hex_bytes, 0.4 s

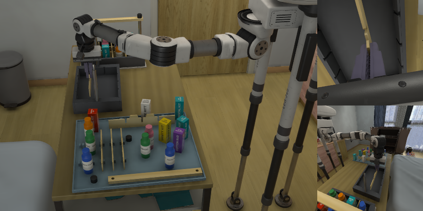R -283 847 1415, 0 100 0, -99 1 -12, 3. Base. Camera 959, 0 58 82, 100 0 0

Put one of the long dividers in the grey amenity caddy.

8068018B27F27FD810FFF800800800
